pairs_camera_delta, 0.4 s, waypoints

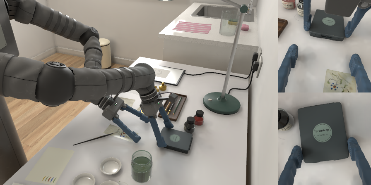R 101 160 874, 38 85 36, -34 49 -80, 96. L 11 143 905, 81 59 1, -34 49 -80, 109. Camera 622, 1 -85 -53

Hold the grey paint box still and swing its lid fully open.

R: position x=-12 y=-15 z=-4 rotation rx=+3.3 ry=-4.4 rz=+7.0 grip=-14 | L: position x=+0 y=+0 z=+0
